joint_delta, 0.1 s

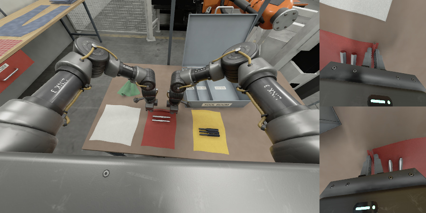R joints 87 3 -126 87 -54 -2 87, 492 -72 833, 1 0 -100, -100 5 -1, 10. L joints 87 3 -128 85 -52 0 81, 502 75 833, 1 0 -100, 100 -5 1, 9. Torso joints 812. Base. Head 2 58. Camera 118 2 1493, 53 2 -85, 4 -100 0

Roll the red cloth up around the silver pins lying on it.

R496500500498500503499497 L497501500499500502499497 B500500500 E501500
